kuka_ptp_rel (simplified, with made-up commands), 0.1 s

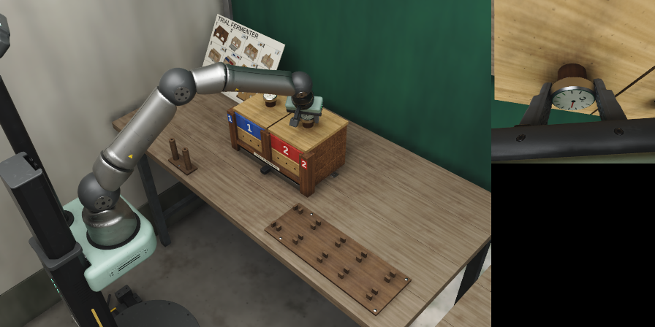R joints 17 43 -6 69 32 54 114, 725 -166 206, 40 23 -89, -50 87 0, 48. Torso joints 504. Base. Camera -271 -1111 1234, 45 60 -66, 74 -66 -9

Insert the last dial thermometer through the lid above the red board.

PTP_REL {A1 0.05, A2 -0.02, A3 0.00, A4 0.03, A5 0.03, A6 0.01, A7 -0.06}
GRIP(38.4)
